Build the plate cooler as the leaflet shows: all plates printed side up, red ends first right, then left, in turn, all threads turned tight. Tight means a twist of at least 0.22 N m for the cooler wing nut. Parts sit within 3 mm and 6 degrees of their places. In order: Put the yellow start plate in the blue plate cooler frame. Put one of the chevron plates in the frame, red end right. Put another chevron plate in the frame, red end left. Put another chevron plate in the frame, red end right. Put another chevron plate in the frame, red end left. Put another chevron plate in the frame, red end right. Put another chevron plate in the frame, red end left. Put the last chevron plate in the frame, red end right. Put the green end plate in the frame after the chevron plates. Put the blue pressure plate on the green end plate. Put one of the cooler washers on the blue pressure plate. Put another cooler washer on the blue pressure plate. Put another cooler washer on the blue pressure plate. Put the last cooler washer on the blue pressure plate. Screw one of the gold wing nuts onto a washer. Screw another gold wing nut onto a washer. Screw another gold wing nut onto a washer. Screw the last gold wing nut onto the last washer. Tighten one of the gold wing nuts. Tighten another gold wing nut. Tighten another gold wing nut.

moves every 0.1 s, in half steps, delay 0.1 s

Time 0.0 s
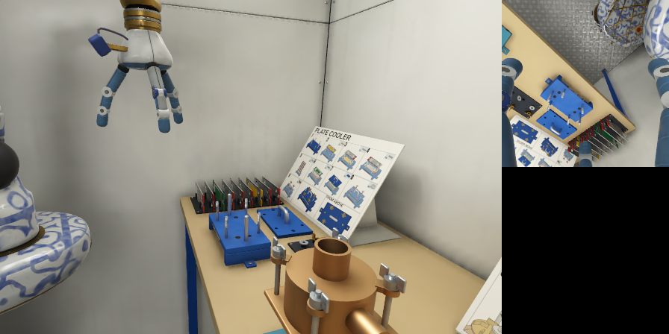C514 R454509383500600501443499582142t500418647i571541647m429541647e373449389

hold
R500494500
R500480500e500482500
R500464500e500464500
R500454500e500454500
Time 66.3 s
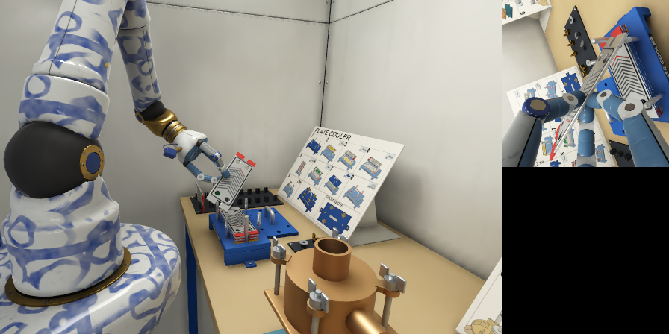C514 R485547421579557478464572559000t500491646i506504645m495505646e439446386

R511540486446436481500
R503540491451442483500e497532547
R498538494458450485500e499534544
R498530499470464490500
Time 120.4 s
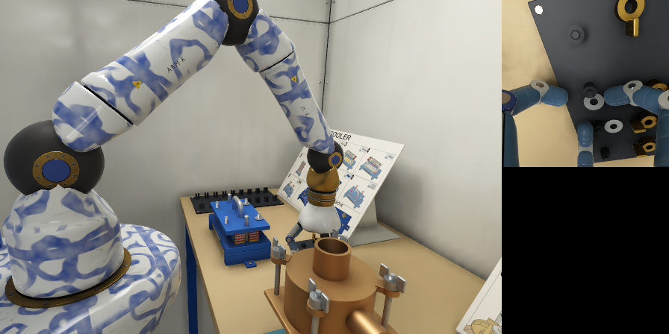C514 R539590396499600500591501459042t500471633i526515633m475514633e490465377

Ri499500500
hold
Ri499499500
hold
Rt500505500i496497500m504498500
hold
Rt500505500i496498500
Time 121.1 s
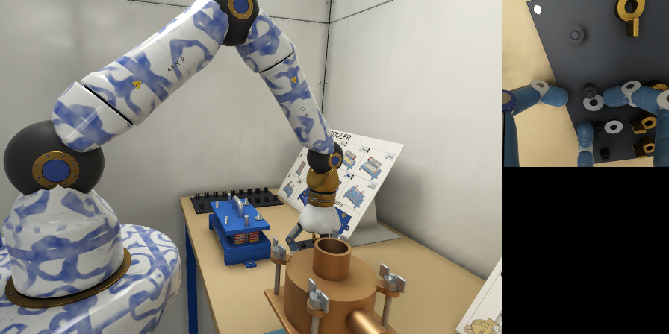C514 R539590396500600500591500459040t500472633i524514632m475514632e490465377

Rt500503500i496498500m504498500
Rt500502500i496498500m504498500
Rt500502500i496498500
Rt500503500i496498500m504498500
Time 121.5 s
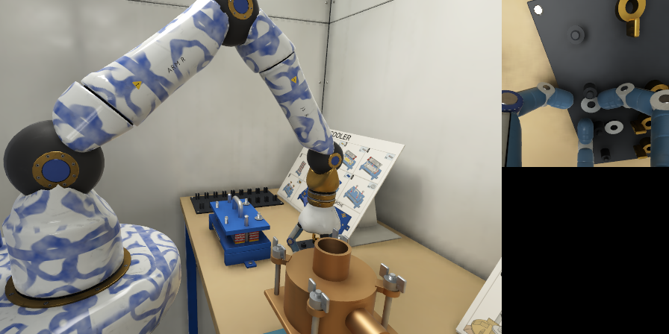C514 R539590397499600500591501459029t500477632i519511632m480512632e490465377

Ri496498501m504498501
Rt500503501i496498501m503498501
Rt500503501i496498501m504498501
Rt500504500i496498500m504497500
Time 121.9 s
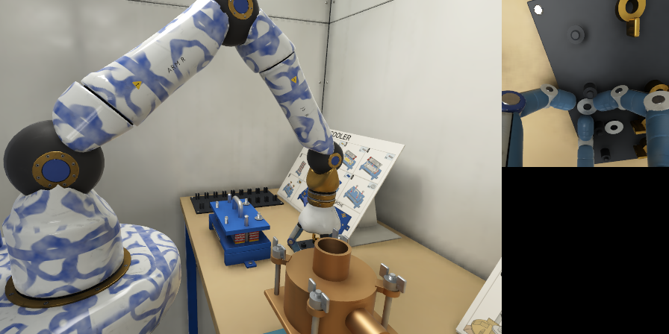C514 R539590396499600500591501459020t500480632i515509632m485509632e490465377

Rt500504500i496497500m504497500
Rt500505500i500500499m500500499
Rt500500499i498499499m502499499
Rt500502498i495498497m505498497
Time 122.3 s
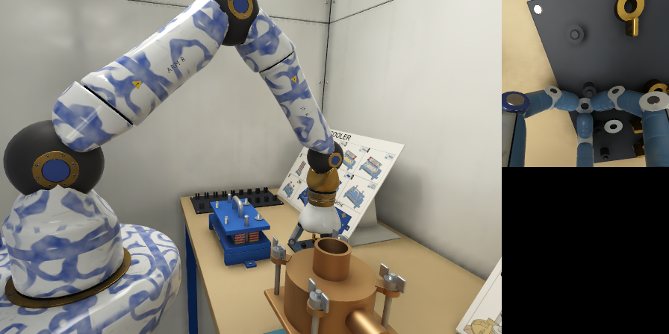C514 R539590396500600500591501459015t500485633i514508633m486508633e490465377

Rt500502498i494496497m506496497
Ri494497497m506497497
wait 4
R498496501
R496482501
R488446508500502500500
R474414516500504500500
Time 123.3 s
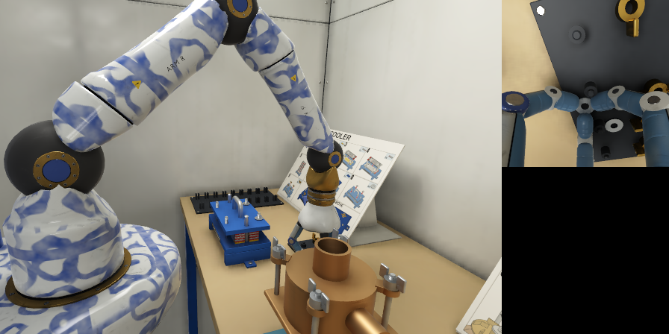C514 R539589397499600500591501459015t500484633i513507633m486508633e489464377

R450408528500506500500
R430422538498508501500
R416432546499510502500
R405436553501510502500
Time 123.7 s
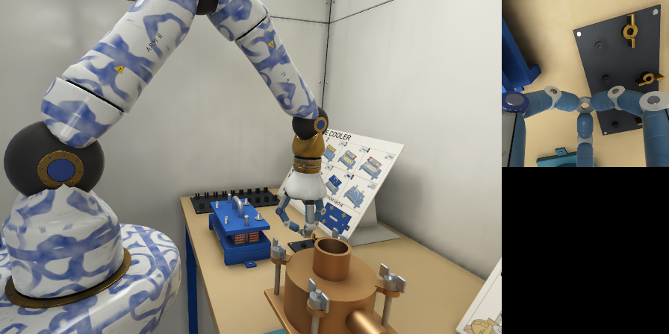C514 R529571402500600500589500455015t500484633i513507633m486508633e476452375

R398444556501512502500
R394454557498512501500
R391466560499512502500
R389480561499512502500
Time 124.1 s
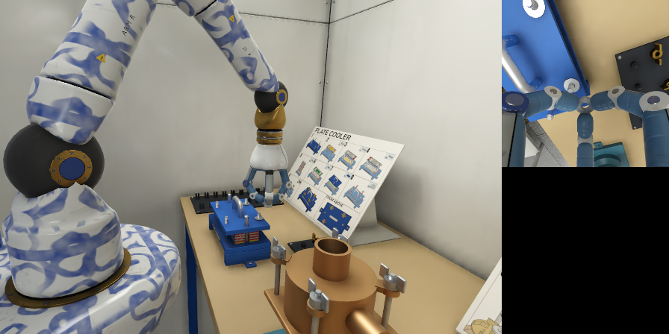C514 R508559413500600500585500448015t500484633i513507633m486508633e459444374

R394496559501512502500
R403508554501512502500
R425524541501510502500
R450534528500506500500
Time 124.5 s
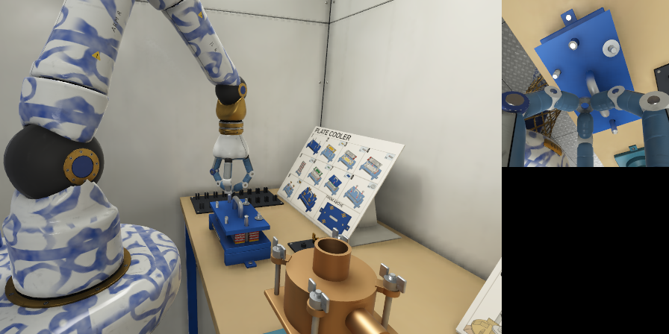C514 R486558426500600500580500440015t500484633i513507633m486508633e450442375

R473530514
R489520505
R498510501
R500504500501500502500
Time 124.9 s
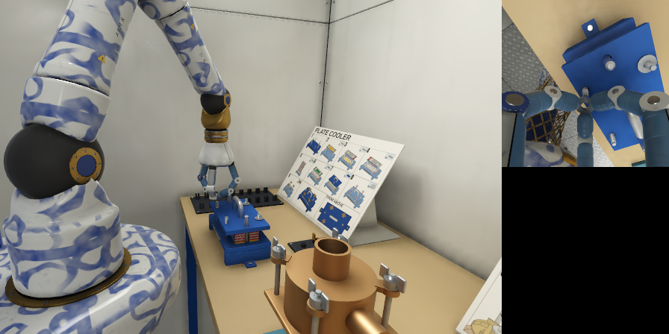C514 R479563430500600499579499438015t500484633i513507633m486508633e449444379

hold
hold
R502502499
R502504499i493498496
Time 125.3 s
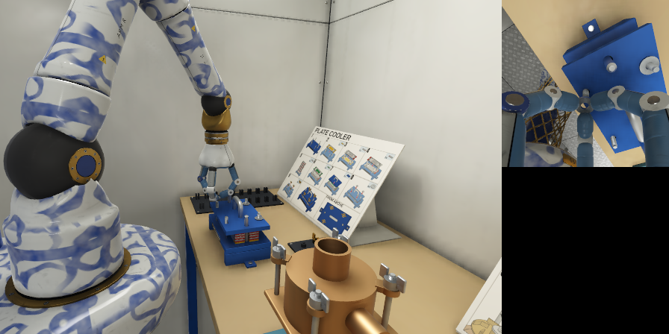C514 R479564430499600500579500438015t500484633i513507633m486508633e449444380

R502506499
R500508500
R500510500
R500512500
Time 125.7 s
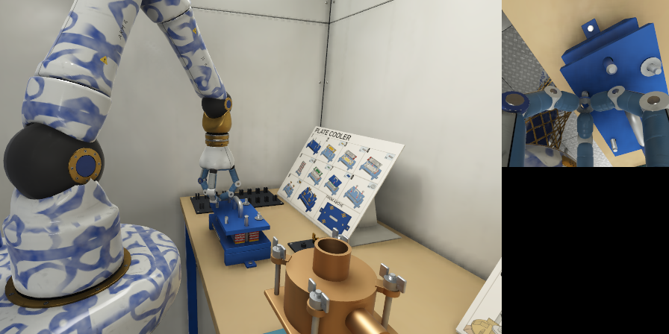C514 R479566430499600499579500438015t500484633i513507633m486508633e450445381

R500516500e512504505
R499518498
R501518498
R500514500
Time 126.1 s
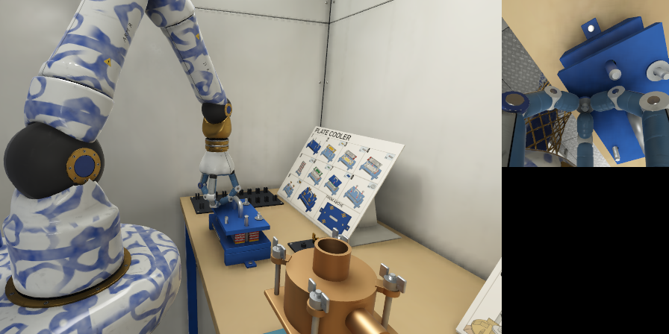C514 R479569429499600499579500438015t500484633i513507633m486508633e452446382

R500508500
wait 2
Rt500501499i497499498m503499498
Rt500500499i499500500m501500500
Rt500499500i501501500m499501500
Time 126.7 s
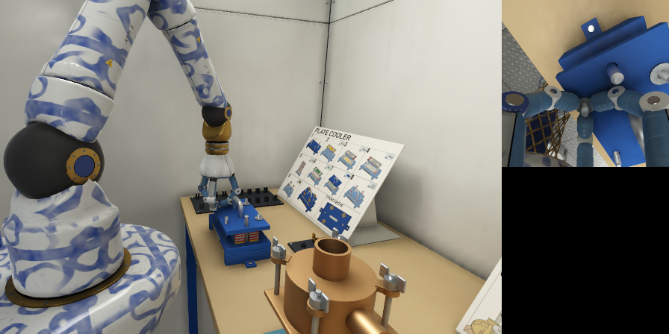C514 R479571429499600499579500438015t500484633i513507633m486508633e452446383

Rt500498500i502501500m498501500
Rt500497500i503502500m497502500
Rt500496500i504502500m496502500
Rt500496500i505503500m495503500
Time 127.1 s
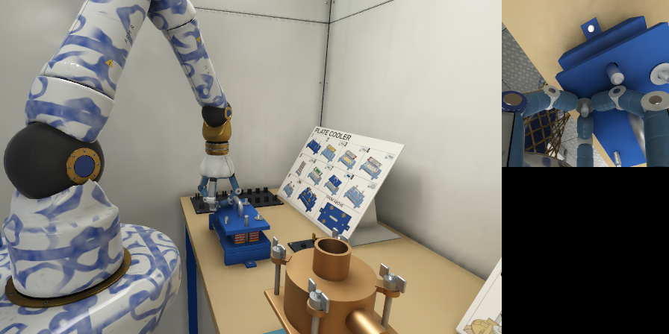C514 R479571429499600499579500438019t500482633i515508633m485508633e453447383

Rm497502500
hold
hold
R500498500
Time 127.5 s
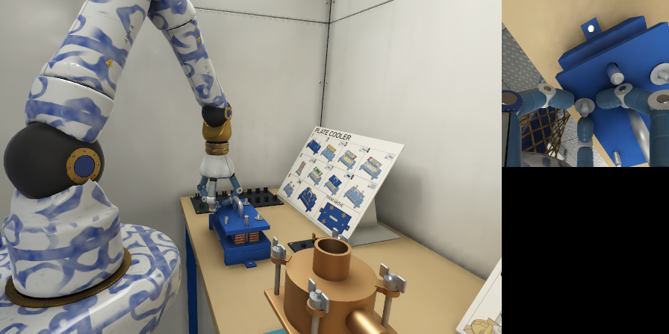C514 R479571429499600500579500438028t500478632i519511633m481511633e453447383

hold
R500484500
R500462500
R508442493500502500500
R523432485500504500500
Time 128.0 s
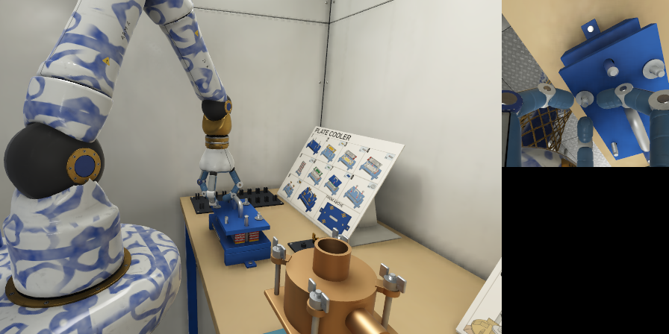C514 R479565430499600500579500438028t500478632i519511633m481511633e451445381

R546446474500508500500
R571476460500512500500
R591506448498516501500
R604520442498516501500
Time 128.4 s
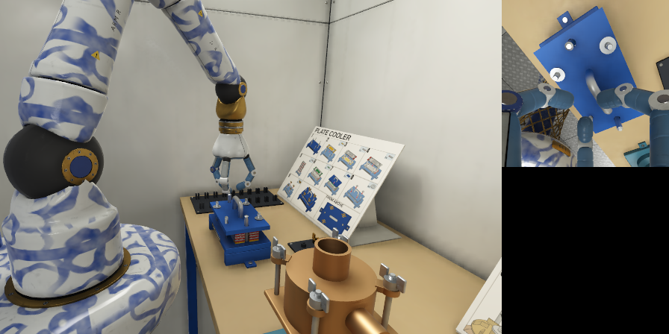C514 R491557423499600500574501433028t500478632i519511633m481511633e451442373

R609528438500518500500
R608532436499518498500
R606538437499518498500
R607542439499518498500
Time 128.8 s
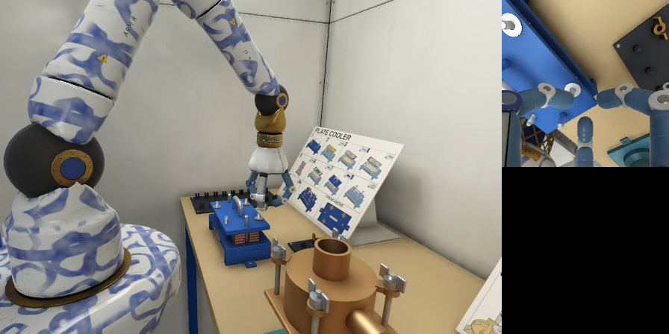C514 R513563410499600500565501424028t500478632i519511633m481511633e462446375

R607546439499518498500
R605550439499516498500
R596550444499516498500
R584548452501514498500
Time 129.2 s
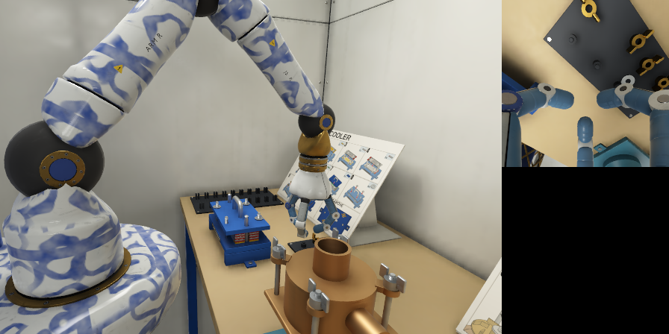C514 R536573397498600500555500416028t500478632i519511633m481511633e478454377

R564546462501510498500
R543544475501508498500
R524532489
R510514497
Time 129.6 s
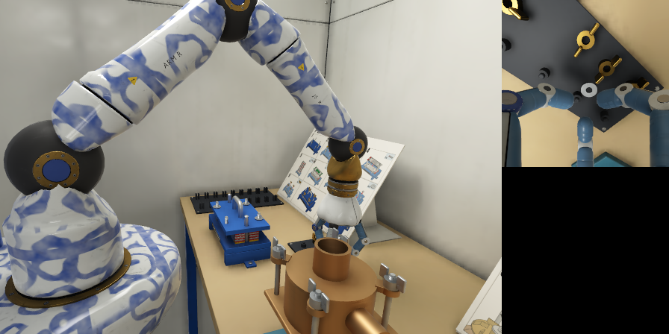C514 R548583390499600500548501412028t500478632i519511633m481511633e490464376

hold
R498500501
hold
hold
R500506500
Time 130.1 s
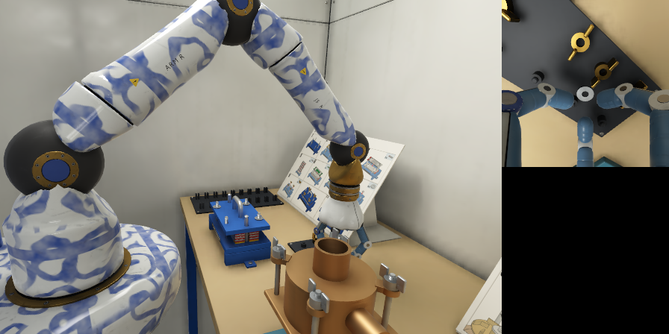C514 R548584390499600500548501412028t500478632i519511633m481511633e491465376

R500514500
R500524500
R500526500
R500522500
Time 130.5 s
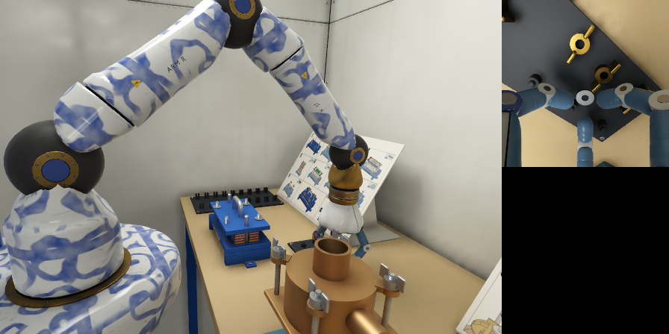C514 R548587390500600500548501412028t500478632i519511633m481511633e492466376

R500514500
hold
hold
Rt500503500i497499500m503499500
